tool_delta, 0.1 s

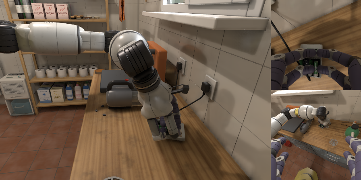R -348 6 282, 57 63 53, 56 18 -81, 202, tips 29 -117 235, 29 116 235, -29 116 235, -29 -116 235. L 150 426 544, 44 88 19, -14 27 -95, 0, tips 30 14 210, 29 -11 210, -29 -16 211, -29 16 211. Camera 476, 1 43 90, 100 -1 0

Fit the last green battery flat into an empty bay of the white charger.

R500500500r500500500 L500500500500500500519t500509501i500489501m500493499r500507499
